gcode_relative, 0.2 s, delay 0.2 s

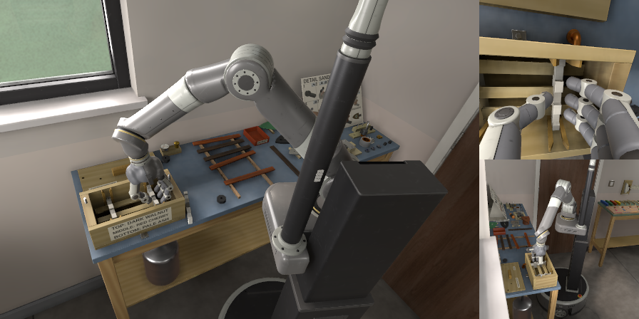R 253 533 71, 7 -15 -99, 40 -90 16, 19, tips 0 -22 176, 30 20 178, 0 20 178, -30 20 179. Base. Camera -500 416 866, 75 -17 -63, -13 -99 11

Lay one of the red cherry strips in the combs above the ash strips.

G91 G1 X0.4 Y-1.5 Z37.7 A0.0 B0.0 C0.0 S19.2
